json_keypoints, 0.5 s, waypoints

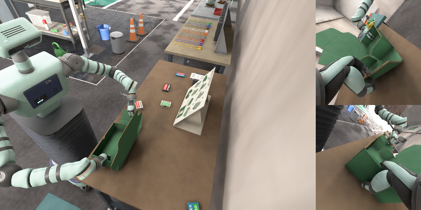R 535 -89 814, 8 4 -100, -12 99 4, 4, tips 13 32 103, 18 47 104, 3 50 102. L 493 242 860, 21 -9 -97, -46 87 -17, 0, tips 14 -27 90, 17 -40 89, 6 -37 58. Base. Camera 942 -302 1695, -31 62 -72, 88 48 4
{"right": {"points": [525.5, -94.2, 934.0, 536.3, -100.6, 814.1, 533.4, -77.0, 814.9], "thumb": [13.2, 32.1, 103.5], "index": [18.3, 47.1, 104.5], "middle": [3.3, 49.8, 102.0]}, "left": {"points": [467.7, 251.8, 977.3, 488.2, 250.3, 858.6, 497.3, 232.9, 862.1], "thumb": [13.6, -26.7, 89.7], "index": [16.9, -39.8, 88.5], "middle": [5.7, -36.7, 58.0]}, "base": [0.0, 0.0, 0.000]}

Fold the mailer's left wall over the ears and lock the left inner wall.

{"right": {"points": [525.6, -95.0, 920.6, 536.5, -100.8, 800.8, 534.1, -81.0, 801.3], "thumb": [17.0, 61.6, 87.0], "index": [15.9, 26.2, 94.3], "middle": [3.5, 47.0, 101.0]}, "left": {"points": [480.2, 203.5, 1019.6, 495.9, 214.0, 900.7, 503.3, 195.4, 901.7], "thumb": [17.7, -47.9, 78.4], "index": [21.7, -22.2, 74.9], "middle": [5.7, -36.6, 53.6]}, "base": [0.1, -0.2, 0.000]}
